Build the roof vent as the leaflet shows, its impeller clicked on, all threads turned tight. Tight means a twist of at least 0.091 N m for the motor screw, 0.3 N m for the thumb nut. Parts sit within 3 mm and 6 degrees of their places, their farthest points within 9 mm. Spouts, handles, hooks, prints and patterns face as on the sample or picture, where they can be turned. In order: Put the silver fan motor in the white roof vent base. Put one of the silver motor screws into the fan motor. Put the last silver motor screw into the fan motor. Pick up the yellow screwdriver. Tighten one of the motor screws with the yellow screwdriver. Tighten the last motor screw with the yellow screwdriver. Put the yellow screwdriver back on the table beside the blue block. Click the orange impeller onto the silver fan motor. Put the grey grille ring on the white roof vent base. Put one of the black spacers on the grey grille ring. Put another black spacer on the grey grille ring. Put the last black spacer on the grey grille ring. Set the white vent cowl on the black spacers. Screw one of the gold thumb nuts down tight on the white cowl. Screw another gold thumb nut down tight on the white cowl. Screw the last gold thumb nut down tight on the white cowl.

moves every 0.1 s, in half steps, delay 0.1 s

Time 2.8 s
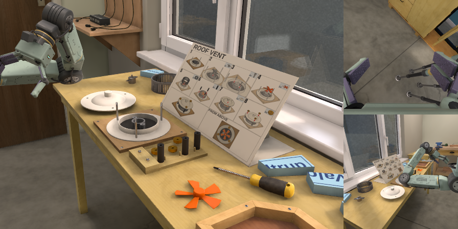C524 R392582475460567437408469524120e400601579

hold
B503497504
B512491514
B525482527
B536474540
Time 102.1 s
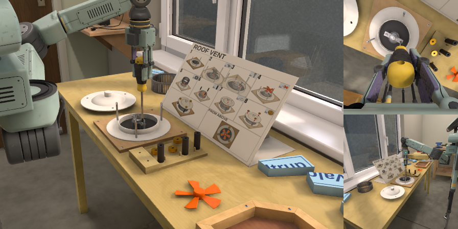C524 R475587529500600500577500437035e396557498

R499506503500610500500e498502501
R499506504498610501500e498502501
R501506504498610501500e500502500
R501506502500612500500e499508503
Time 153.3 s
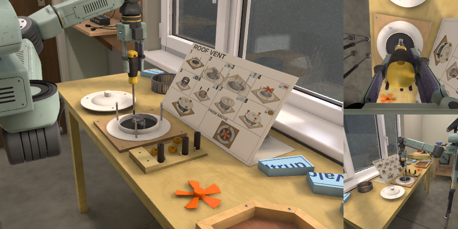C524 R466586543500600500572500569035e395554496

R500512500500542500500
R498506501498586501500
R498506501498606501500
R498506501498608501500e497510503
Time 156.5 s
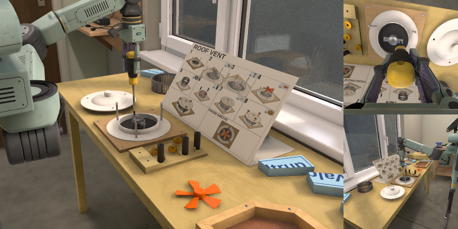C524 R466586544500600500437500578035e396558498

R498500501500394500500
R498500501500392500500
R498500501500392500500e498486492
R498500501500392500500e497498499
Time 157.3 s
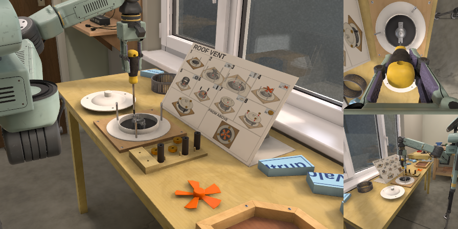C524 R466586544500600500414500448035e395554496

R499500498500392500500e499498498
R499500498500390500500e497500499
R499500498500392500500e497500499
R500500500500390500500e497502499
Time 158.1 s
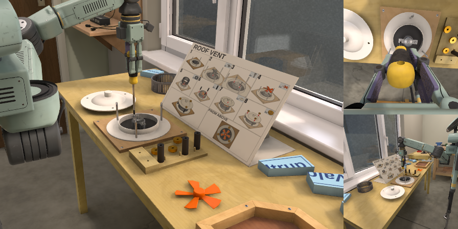C524 R466586544500600500565500424035e394554496

R502500499500388500500e501502502
R500500500500390500500e501500502
R500500500500392500500e503498501
R502502499500392500500e503500501
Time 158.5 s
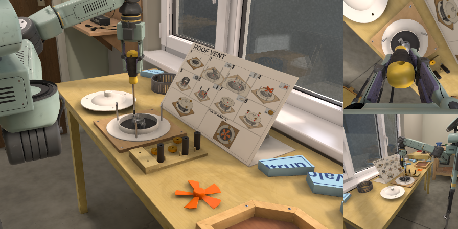C524 R466586543500600500599500487035e394554496

R503500501500392500500e502498499
R503502501500398500500e502496499
R500508500500434500500
R500514500500484500500
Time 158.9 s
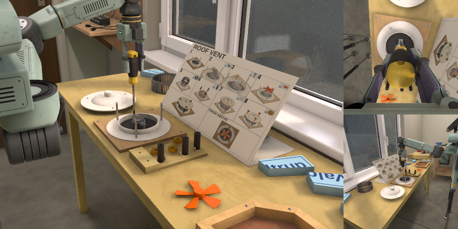C524 R466586544500600500573500569035e395553496

R498510501500542500500
R498506501500586500500
R498506501500606500500
R498506501500610500500
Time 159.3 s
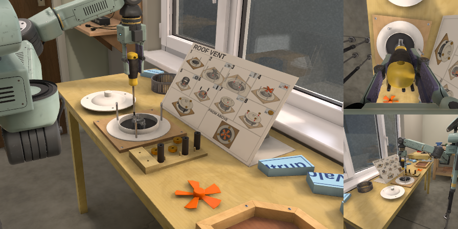C524 R466588543500600500586500551035e394555497

R498506501500610500500e498504501
R498506501500612500500
R498506501500612500500e499508503
R500506500499610503500e499496498
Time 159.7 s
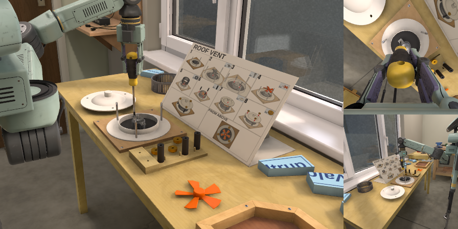C524 R466588543501600500596500472035e394558498

R499506503499610503500
R499506503498610501500e501510504
R499506503498612501500e499498498
R501506502500610500500
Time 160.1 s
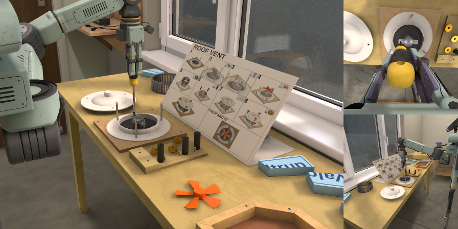C524 R466588544500600500545500411035e394558498

R501506502500612500500e501508504
R501506502500612500500e499498498
R501506502500610500500
R501506502500610500500e501508504
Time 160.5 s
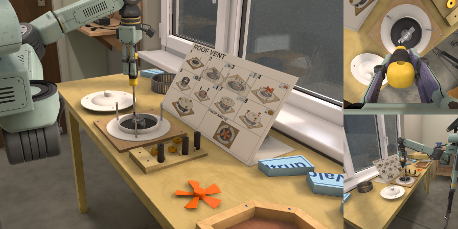C524 R466588544500600500465500406035e394558498

R501506502501612502500e502496499
R503506501501610502500
R503506501500610500500e501506504
R503506501500612500500e499494498
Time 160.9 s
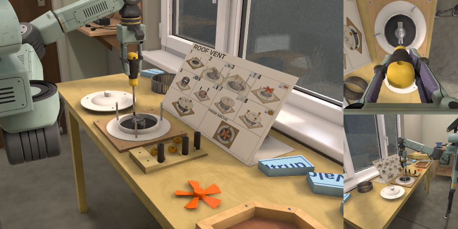C524 R466588544500600500408500461035e395558498

R502506499500614500500
R502506499500610500500
R502506499500612500500
R502506499500604500500
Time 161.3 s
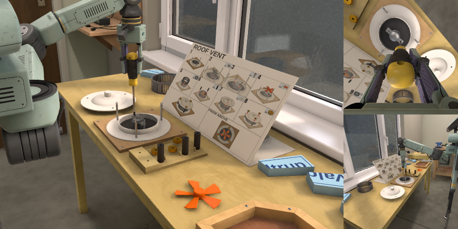C524 R466588544500600500409500541035e395559499

R500506500500566500500
R501506502498526501500
hold
R500506500500502500500
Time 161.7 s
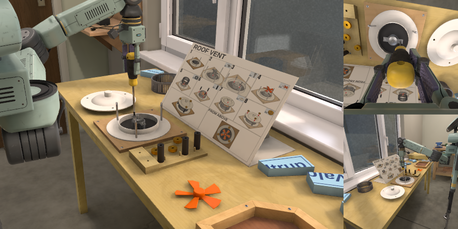C524 R466588544500600500438500579035e396562500

hold
hold
R500494500
R500484500500494500500
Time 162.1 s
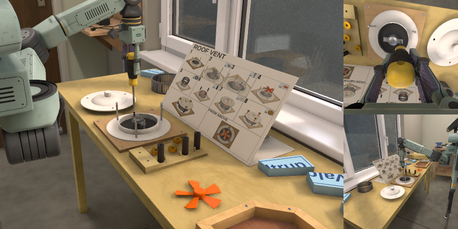C524 R466588544500600500439500579035e396562500

R500484500500456500500
R500494500500414500500e499476490
R499500503500396500500
R498500501500392500500
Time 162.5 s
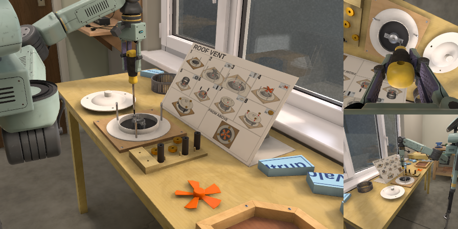C524 R466586544500600500417500555035e396559499

R498498501500392500500
R498500501500392500500
R498500501499390498500
R497500499499392498500e495496497
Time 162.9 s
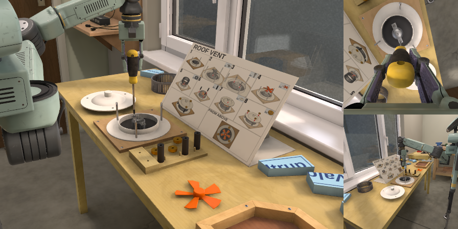C524 R466586544500600500403500476035e395554496

R499500498500394500500e499504503
R499502498500394500500e501500502
R499500498500390500500e497500499
R499498498500390500500e500502500
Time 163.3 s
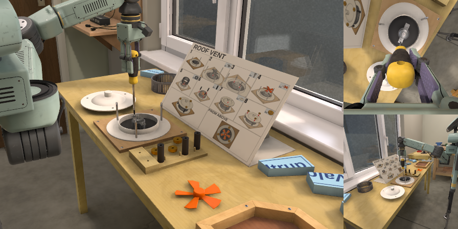C524 R466586544500600500450500413035e395553496

R499500498500390500500e501502502
R500502500500390500500
R500500500500392500500e500498500
R499500498500390500500e501506504
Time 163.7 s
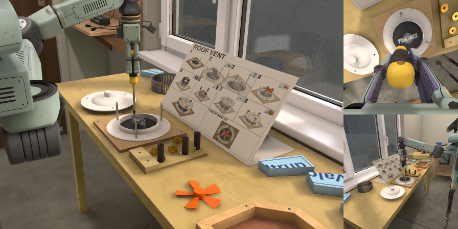C524 R466586544500600500530500404035e394553496

R501502497500390500500e501504502
R501500497500390500500e502496499
R502498499500392500500e502498499
R500500500500392500500e501502502
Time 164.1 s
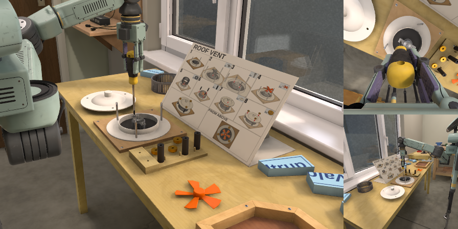C524 R466586543500600500590500457035e394553496

R502502499500392500500e500500500
R502500499500390500500e502496499
R503500501500390500500e503500501
R501500502500398500500e501504502
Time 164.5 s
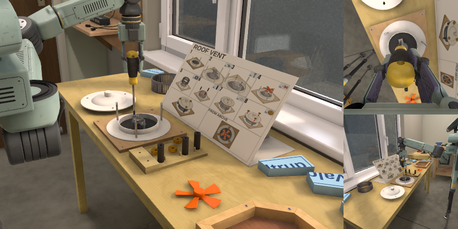C524 R466587543500600500593500536035e395553496

R500508500500438500500
R500514500500484500500e495500497
R500512500500540500500
R498506501498584501500
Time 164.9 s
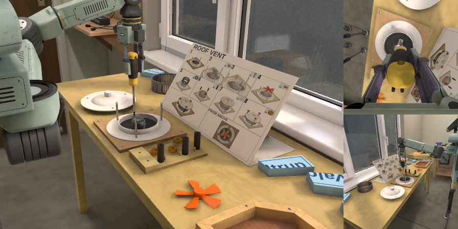C524 R466588544500600500566500575035e394554496

R498506501498604501500
R497506499500608500500
R497506499500608500500e497510503
R498506501498608501500e500500500
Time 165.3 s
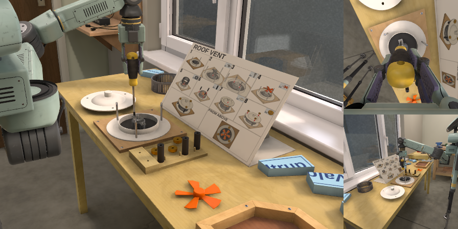C524 R466588543500600500597500524035e394557498

R499506503498608501500
R498506501498608501500e501504502
R498506501498610501500e499498498
R498506501500610500500
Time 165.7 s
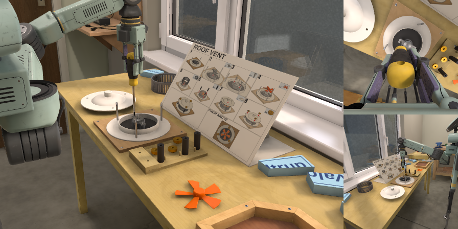C524 R466588543500600500579500439035e394558498

R499506503499608503500e500502500
R501506502499608503500e502496499
R501506502498612501500
R499506503500610500500e501502502
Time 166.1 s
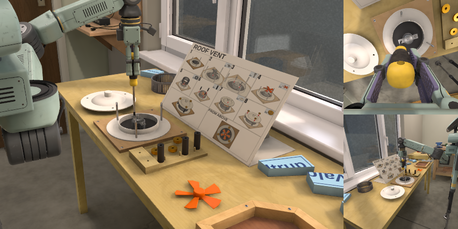C524 R466588544500600500511500401035e394557497

R501506502500610500500e499494498
R501506502501610502500
R501506502501610502500e503502501
R501506502498608501500e502496499
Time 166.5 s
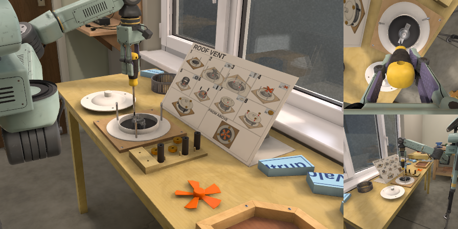C524 R466588544500600500436501424035e394558498

R501506502500608500500
R503506501501608502500e503502501
R503506501501610502500e502498499
R503506501500610500500
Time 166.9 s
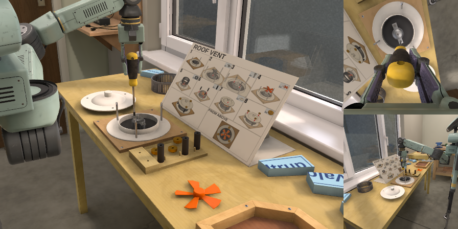C524 R466588544500600500400500493035e395558498

R502506499500610500500
R502506499500602500500
R500506500500566500500
R500506500
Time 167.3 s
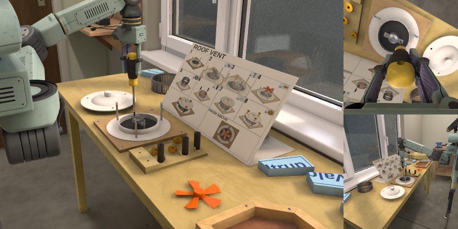C524 R466588544500600500419500558035e395560499

hold
hold
R500494500
R500484500500496500500
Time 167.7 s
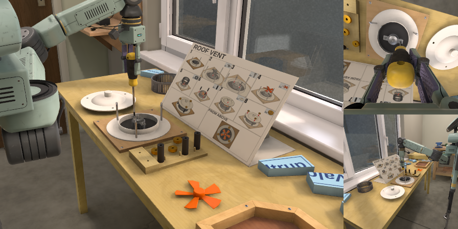C524 R466588544500600500431500573035e395561499

R500484500500462500500
R498494501500426500500e499476490
R499502503500408500500
R498502501500406500500
